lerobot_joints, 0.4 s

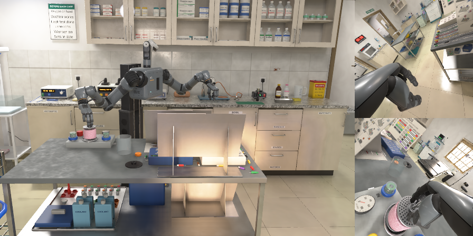R joints -44 10 84 122 70 -86 -26, 8 -644 146, 2 0 -100, 82 -58 1, 24, tips 16 29 123, 26 71 125, 6 69 124, -13 42 58. L joints 10 57 0 130 56 -83 21, 520 286 221, 1 0 -100, -95 30 -1, 12, tips 17 -27 123, 25 -66 125, 6 -44 75, -13 -40 67. Torso joints 697. Base. Camera 1360 -2064 656, -43 87 -24, 89 45 2
{"right_j1.pos": -44.1, "right_j2.pos": 9.9, "right_j3.pos": 84.1, "right_j4.pos": 121.9, "right_j5.pos": 70.5, "right_j6.pos": -86.4, "right_j7.pos": -26.0, "right_grip.pos": 25, "right_thumb_x.pos": 16.4, "right_thumb_y.pos": 29.4, "right_thumb_z.pos": 122.9, "right_index_x.pos": 25.7, "right_index_y.pos": 70.8, "right_index_z.pos": 124.5, "right_middle_x.pos": 5.6, "right_middle_y.pos": 68.6, "right_middle_z.pos": 124.4, "right_ring_x.pos": -13.4, "right_ring_y.pos": 41.7, "right_ring_z.pos": 58.4, "left_j1.pos": 9.9, "left_j2.pos": 56.8, "left_j3.pos": -0.1, "left_j4.pos": 130.3, "left_j5.pos": 55.5, "left_j6.pos": -83.4, "left_j7.pos": 20.6, "left_grip.pos": 12, "left_thumb_x.pos": 17.0, "left_thumb_y.pos": -26.7, "left_thumb_z.pos": 123.3, "left_index_x.pos": 25.3, "left_index_y.pos": -66.3, "left_index_z.pos": 125.0, "left_middle_x.pos": 5.6, "left_middle_y.pos": -44.0, "left_middle_z.pos": 74.5, "left_ring_x.pos": -13.1, "left_ring_y.pos": -40.0, "left_ring_z.pos": 66.6, "t1.pos": 697.3, "forward.pos": 0.0, "left.pos": 0.0, "turn_left.pos": 0.0}

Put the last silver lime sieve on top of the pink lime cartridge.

{"right_j1.pos": -44.5, "right_j2.pos": 10.6, "right_j3.pos": 84.9, "right_j4.pos": 122.3, "right_j5.pos": 71.3, "right_j6.pos": -87.2, "right_j7.pos": -25.1, "right_grip.pos": 35, "right_thumb_x.pos": 16.9, "right_thumb_y.pos": 22.2, "right_thumb_z.pos": 123.3, "right_index_x.pos": 26.0, "right_index_y.pos": 73.0, "right_index_z.pos": 124.5, "right_middle_x.pos": 5.6, "right_middle_y.pos": 70.3, "right_middle_z.pos": 124.4, "right_ring_x.pos": -13.3, "right_ring_y.pos": 40.3, "right_ring_z.pos": 66.1, "left_j1.pos": 9.9, "left_j2.pos": 56.8, "left_j3.pos": -0.1, "left_j4.pos": 130.3, "left_j5.pos": 55.5, "left_j6.pos": -83.4, "left_j7.pos": 20.6, "left_grip.pos": 13, "left_thumb_x.pos": 17.1, "left_thumb_y.pos": -26.5, "left_thumb_z.pos": 123.3, "left_index_x.pos": 25.5, "left_index_y.pos": -66.3, "left_index_z.pos": 125.0, "left_middle_x.pos": 5.6, "left_middle_y.pos": -43.8, "left_middle_z.pos": 74.1, "left_ring_x.pos": -13.3, "left_ring_y.pos": -40.0, "left_ring_z.pos": 66.0, "t1.pos": 697.3, "forward.pos": -0.3, "left.pos": 0.0, "turn_left.pos": 0.0}
